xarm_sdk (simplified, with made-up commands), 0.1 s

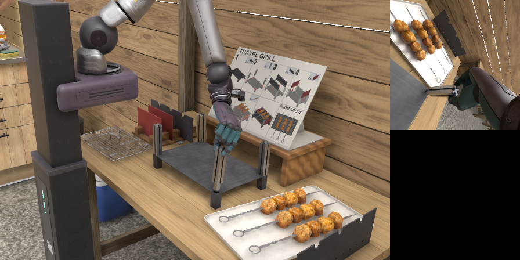R 265 -343 189, -42 2 -91, -3 -100 -1, 9, tips 14 30 124, 15 63 125, 7 45 63, -11 43 56, -22 42 51. Base. Camera -470 -1164 686, 57 73 -37, 79 -61 2
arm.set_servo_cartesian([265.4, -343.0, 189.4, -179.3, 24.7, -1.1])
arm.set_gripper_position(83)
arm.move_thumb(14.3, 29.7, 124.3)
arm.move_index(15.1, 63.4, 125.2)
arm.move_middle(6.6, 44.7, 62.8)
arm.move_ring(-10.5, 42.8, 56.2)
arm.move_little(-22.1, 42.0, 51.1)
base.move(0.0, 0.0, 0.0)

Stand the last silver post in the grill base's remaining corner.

arm.set_servo_cartesian([264.8, -343.5, 184.8, -179.2, 24.4, -1.2])
arm.set_gripper_position(0)
arm.move_thumb(14.3, 43.6, 120.3)
arm.move_index(17.1, 49.6, 121.1)
arm.move_ring(-10.7, 43.0, 56.1)
arm.move_little(-21.7, 42.0, 51.1)
